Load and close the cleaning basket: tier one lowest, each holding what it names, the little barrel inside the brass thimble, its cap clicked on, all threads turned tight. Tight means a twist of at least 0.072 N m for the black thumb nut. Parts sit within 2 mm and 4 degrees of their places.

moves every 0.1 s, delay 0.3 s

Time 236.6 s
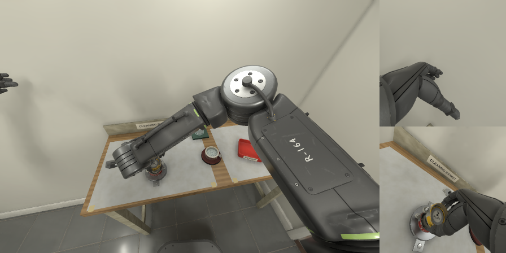C544 R466609316500600500507500600052t514507605i517572605m504572605r489566602l477568592e531532307 L373536337555522581583497444080t513510603i518411604m503410605r489410602l476412586e375564224

R502505499e499509502
R501506499
R501506499
R501506499
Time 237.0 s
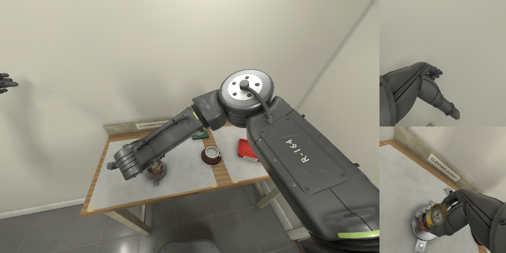C544 R466611316500600500507500600052t514507605i517572605m504572605r489566602l477568592e531534307 L373536337555522581583497444080t513510603i518411604m503410605r489410602l476412586e375564224

R502506500
R502506500
R502506500
R501506499
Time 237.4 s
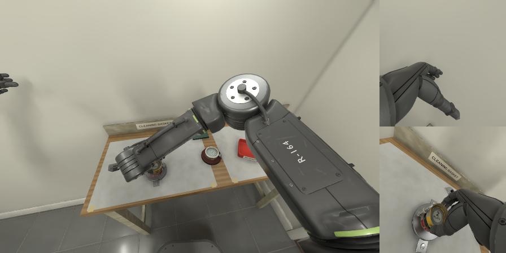C544 R466614316500600500507500600052t514507605i517572605m504572605r489566602l477568592e531536308 L373536337555522581583497444080t513510603i518411604m503410605r489410602l476412586e375564223

R501506499
R501505499
hold
hold
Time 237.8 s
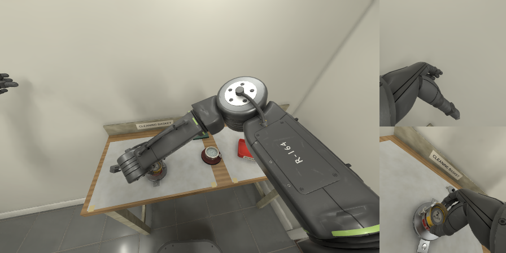C544 R466616316500600500507500600052t514507605i517572605m504572605r489566602l477568592e531537308 L373536337555522581583497444080t513510603i518411604m503410605r489410602l476412586e375564224

hold
Rt499508499i500496500m500497499
Rt500499500i500499500m500499500
Ri500501500m500501500r500501500l500501500
Rt500499500i500502500m500502500r500502500l500502500
Rt500499500i500503500m500503500r500503500l500503500
Rt500498500i500503500m500503500r500504500l500504500
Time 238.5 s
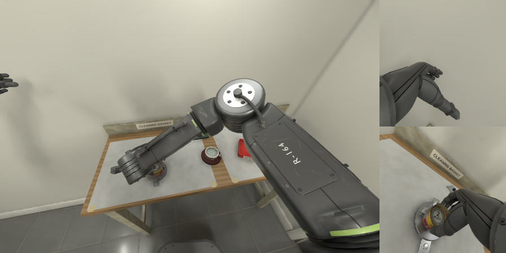C544 R466617316500600500507500600054t514506605i518573605m504573605r489566602l477568592e530538308 L373536337555522581583497444080t513510603i518411604m503410605r489410602l476412586e375564224

Rt499493500i500507500m500507500r500512500l500510498
Rr500512500l500510498
Ri500504500m500504500
hold
Rl500502499
